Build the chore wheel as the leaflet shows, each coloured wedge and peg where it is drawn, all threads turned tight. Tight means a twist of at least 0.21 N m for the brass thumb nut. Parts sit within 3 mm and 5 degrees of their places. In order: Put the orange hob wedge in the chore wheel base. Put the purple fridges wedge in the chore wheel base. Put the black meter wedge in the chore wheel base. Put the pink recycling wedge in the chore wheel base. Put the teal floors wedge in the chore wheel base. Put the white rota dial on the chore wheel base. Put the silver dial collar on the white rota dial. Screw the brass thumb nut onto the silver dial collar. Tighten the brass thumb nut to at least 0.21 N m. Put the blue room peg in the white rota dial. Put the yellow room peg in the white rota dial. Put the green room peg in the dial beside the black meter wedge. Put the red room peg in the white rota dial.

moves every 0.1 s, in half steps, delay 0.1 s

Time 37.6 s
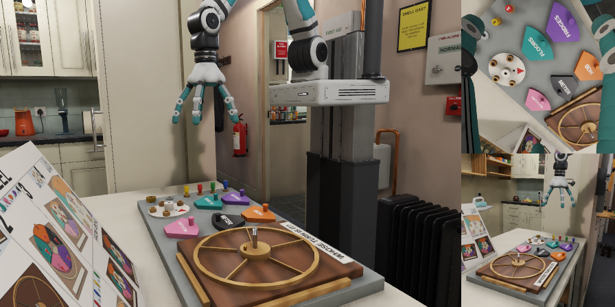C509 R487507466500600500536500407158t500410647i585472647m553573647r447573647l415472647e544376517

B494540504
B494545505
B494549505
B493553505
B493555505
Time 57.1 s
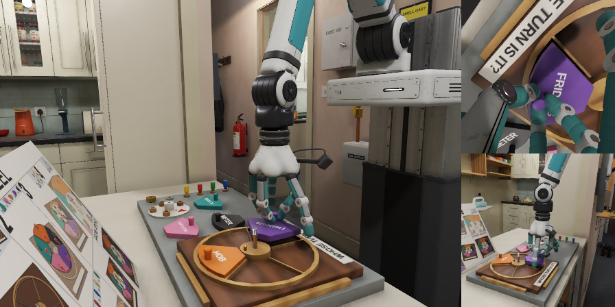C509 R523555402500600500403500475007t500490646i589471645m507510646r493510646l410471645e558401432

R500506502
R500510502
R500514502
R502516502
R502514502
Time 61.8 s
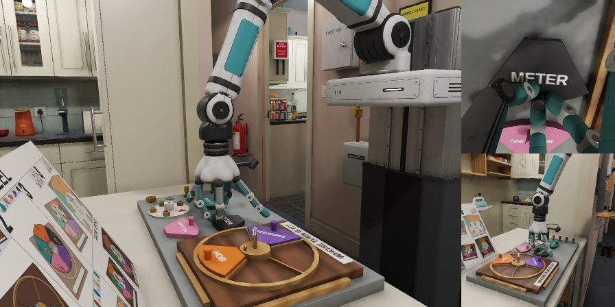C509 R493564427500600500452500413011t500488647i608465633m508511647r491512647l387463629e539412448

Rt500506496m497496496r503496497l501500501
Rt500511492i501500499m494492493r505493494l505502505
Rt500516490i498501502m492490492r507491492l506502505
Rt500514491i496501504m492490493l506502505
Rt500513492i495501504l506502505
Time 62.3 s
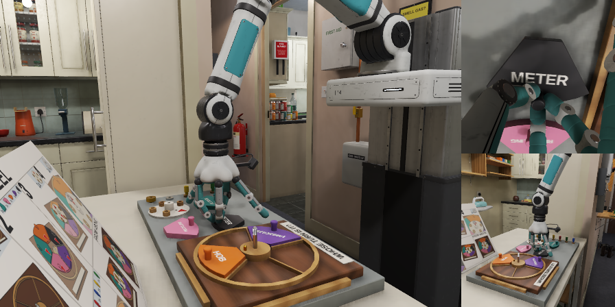C509 R493564427500600500451500413008t500490646i607466635m507510646r492511646l390464632e539412448

R502494502i495501503l506502505
R502480502i495501503l506502505
R502462498500504500500l506502504
R502442484500522500500i495502503l506502504
R506434466500544500500i494502504l505502503
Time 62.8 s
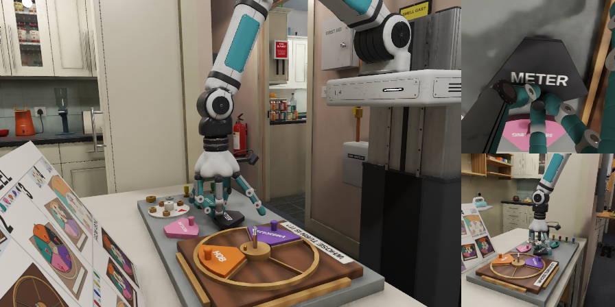C509 R493560427500600500450500413007t500490646i599467640m507510646r492510646l399467639e541409448

R508450448500566500500l506502503
R508472436500580498500
R508488432500586498500l505501502
R508500434498586500500l505501502
R508510438498580500500
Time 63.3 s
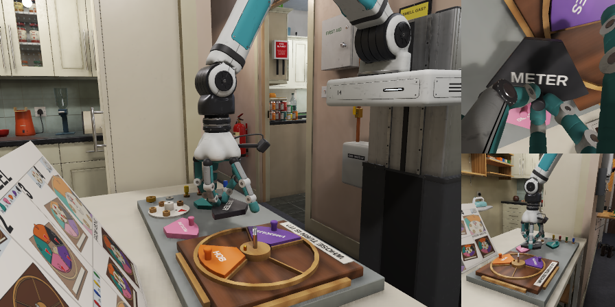C509 R495549412500600500409500459007t500490646i594469644m507510646r492510646l407470643e547404442

R508516448498568500500
R506522466500546500500
R504524484500524500500
R502516496498510500500
hold
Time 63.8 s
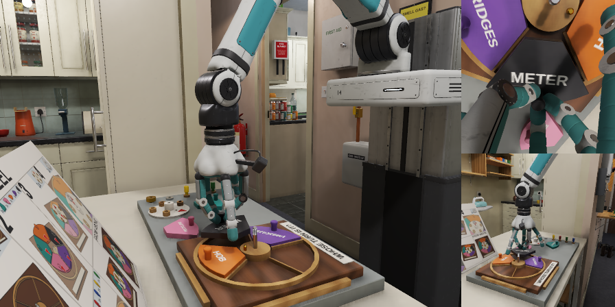C509 R496554400500600501401500511007t500490646i593469644m507510646r492510646l411471645e547410435

hold
hold
R502500500
R502504498
R502508500
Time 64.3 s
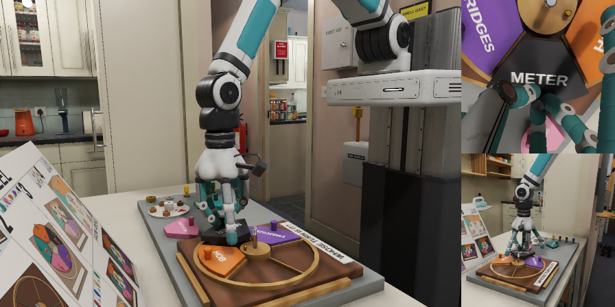C509 R497556399500600500401500513007t500490646i593469644m507510646r492510646l411471645e547411435

R500512502
R500514502
R502514504
R502508504
hold
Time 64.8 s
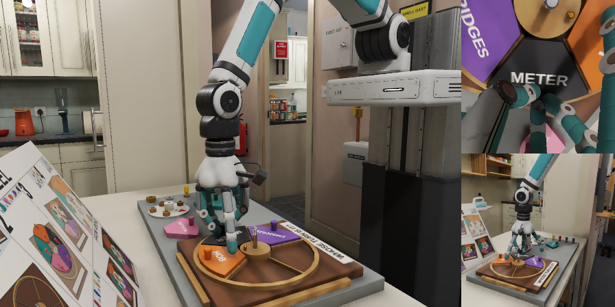C509 R497559399500600500401500513007t500490646i593469644m507510646r492510646l411471645e546414434

hold
R502498502t500506497m497495497r504495497
R502496502t500499500m500499500r500499500
Rm500501500r500501500
Rm500501500r500501500
Rt500500499m500501499r499501499
Rt500499499m501501499r499501499
Rt500495499i501500499m503504499r497504499l498500499
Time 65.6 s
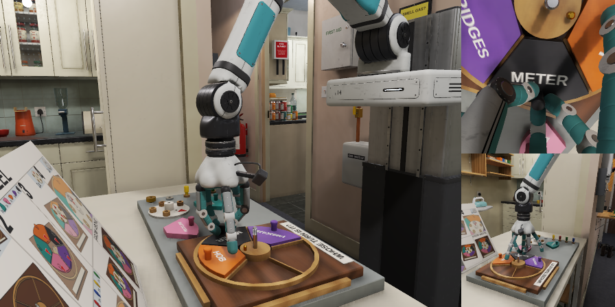C509 R497559399500600500401500513011t500488647i593469644m508511647r491512646l411471645e546414434

Rt500490500i510497493m505507500r495507500l489497494
Ri514496490l487496492
Ri515495489r498504501l484495490
R500496502i511496491r500501501l487496491
R500480502t500498500i507498494m502502500r499501500l490497492
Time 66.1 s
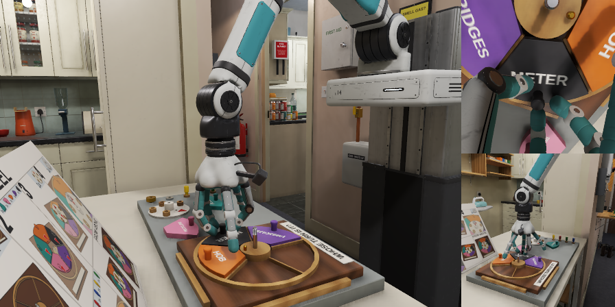C509 R497559399500600500401500513029t500478646i607465634m513518646r487519646l396466636e546414434

R498464506500502500500m501502500r499501500l494498495
R482452526500514500500
R460452550500530500500i501500499l498499498
R440470572500544500500
R428492582500552500500
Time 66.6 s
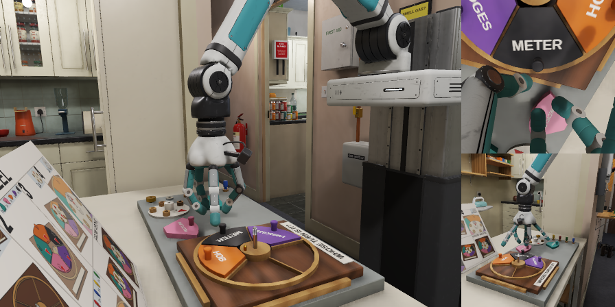C509 R490549406500600500404500528032t500476646i612464630m514519646r486519646l388464630e546408439

R436514576500546500500
R452528558500536500500l499500500
R474532534500522500500
R490530516
R498516506502502502500
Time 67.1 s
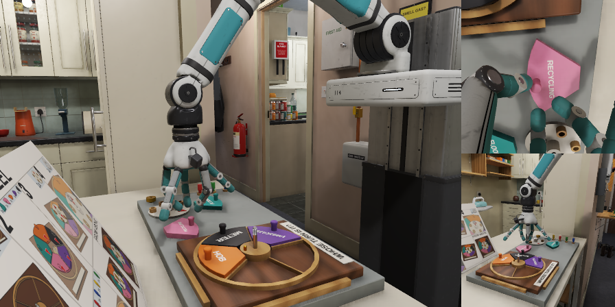C509 R477555421501600499419501558032t500476646i612464629m514520646r486520647l387463629e538414448

hold
R502498502
hold
R502500502t500501500m500499500r501499500
R504512506t500504500m498496500r503496500
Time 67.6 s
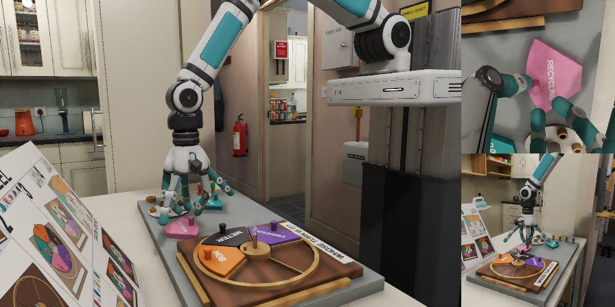C509 R477557422500600500419500558032t500476646i612464629m514520646r486520647l387463629e537416447

R506524508
R504528506t500504500m497496500r503496500
R502526504t500504500m497496500r503496500
R502516502t500504500m497496500r503496500
Rt500504500m497496500r503496500
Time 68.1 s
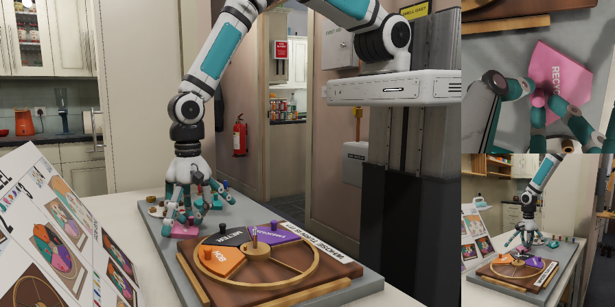C509 R477563422500600500419500558020t500482646i612464629m511515647r489515647l387463629e535420447

R502498502t500504500m497496500r503496500
Rt500504500m497496500r503495500
Rt500504500m497496500r503495500
Rt500505500m496496499r504495499
Rt500503498m498497498r503497497
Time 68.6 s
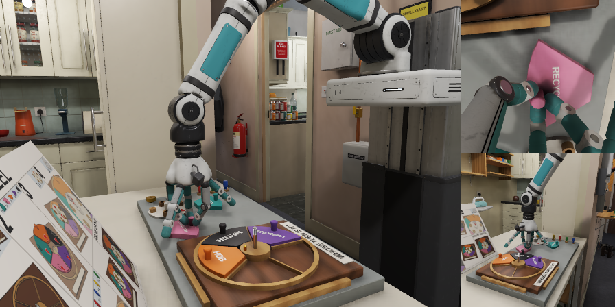C509 R477564422500600500419500558010t500487647i612464629m508510647r492510648l387463629e535420447

Rt500507495i497501503m496494495r505494495l503501502
Rt500512492i495501504m493491493r508491492l506502505
Rt500512492i494502505m493491493r508491493l506502505
R500496502t500512493i494502505r507491493l506502505
R500480502i494502505l506502505
